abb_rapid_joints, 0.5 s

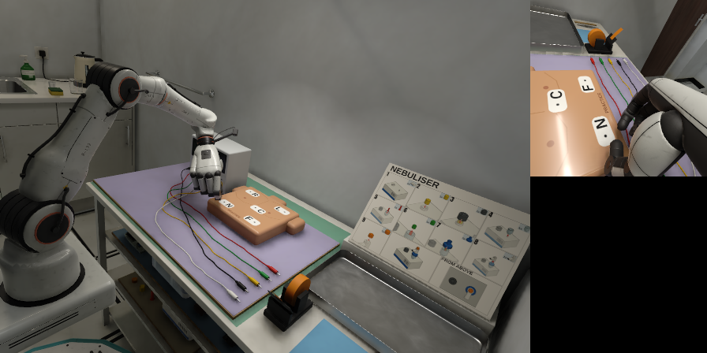R joints -15 31 85 -67 113 124, 613 -9 884, 19 -21 -96, -71 -71 2, 8, tips 24 46 155, 25 88 156, 9 61 105, -14 57 94, -30 56 84. Torso joints 400. Base. Camera -98 -721 1424, 74 54 -39, 64 -75 16
MoveAbsJ [-14.7,31.4,84.6,-67.3,113.0,124.4], vmax, fine, tool0;
g_MoveTo 7.6;
Set_thumb [24.1,45.7,154.7];
Set_index [25.0,87.7,156.1];
Set_middle [8.8,61.5,105.1];
Set_ring [-14.1,57.2,94.0];
Set_little [-30.0,55.7,84.4];
Set_torso [400.2];
Set_base [0.0,0.0,0.0];

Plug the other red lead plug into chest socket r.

MoveAbsJ [-1.8,33.7,81.9,-69.9,119.7,123.3], vmax, fine, tool0;
Set_thumb [24.2,45.6,154.7];
Set_index [24.7,86.6,156.7];
Set_middle [8.7,61.7,105.4];
Set_ring [-14.2,57.2,94.1];
Set_little [-30.2,55.7,84.0];
Set_base [0.2,0.1,0.0];
